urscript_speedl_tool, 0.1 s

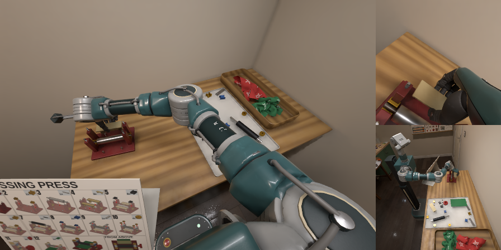R -376 513 396, -4 100 -2, -32 1 95, 35, tips 14 20 124, 21 70 125, 4 70 125, -12 70 122, -27 67 109. Base. Head -23 52. Camera 1389, 0 79 61, 100 0 0

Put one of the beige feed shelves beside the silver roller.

speedl(in_tool([0.000, 0.000, 0.000, 0.00, 0.00, 0.00]), a=5)
rq_move(201)
set_thumb([0.000, 0.000, 0.000])
set_index([0.000, 0.000, 0.000])
set_middle([0.000, 0.000, 0.000])
set_ring([0.000, 0.000, 0.000])
set_little([0.000, 0.000, 0.000])
set_base([0.000, 0.000, 0.00])
set_head([0.00, 0.00])
